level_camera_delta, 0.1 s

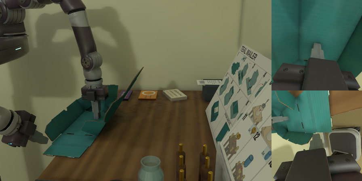R -311 390 711, 37 72 58, -15 67 -73, 0. L -171 410 938, 1 100 0, -98 1 21, 0. Base. Camera 1225, -1 31 95, 100 4 0

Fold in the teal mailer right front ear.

R501500499500500500500 L500509500500500500500 B500500500
